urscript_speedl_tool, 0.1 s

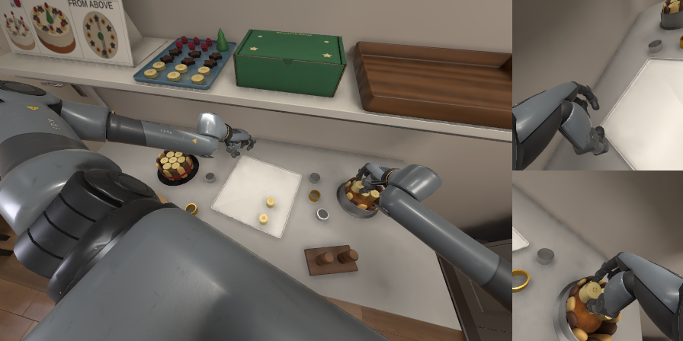R 386 544 307, 1 100 0, 24 0 97, 17, tips 17 22 124, 25 69 125, 6 44 71, -13 40 63. L -56 554 470, 0 100 0, -71 0 -70, 19, tips 17 -22 108, 26 -71 109, 6 -44 75, -13 -40 67. Base. Head 30 56. Camera 660, 0 83 56, 100 0 0

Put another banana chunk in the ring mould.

speedl(in_tool([0.002, 0.007, 0.074, 0.00, 0.00, 0.00]), a=5) # right
rq_move(219) # right
set_thumb([0.000, 0.000, 0.000]) # right
set_index([0.000, 0.000, 0.000]) # right
set_middle([0.000, 0.000, 0.000]) # right
set_ring([0.000, 0.000, 0.000]) # right
speedl(in_tool([0.000, 0.000, 0.000, 0.00, 0.00, 0.00]), a=5) # left
rq_move(204) # left
set_thumb([0.000, 0.000, 0.000]) # left
set_index([0.000, 0.000, 0.000]) # left
set_middle([0.000, 0.000, 0.000]) # left
set_ring([0.000, 0.000, 0.000]) # left
set_base([0.000, 0.000, 0.00])
set_head([0.00, 0.00])
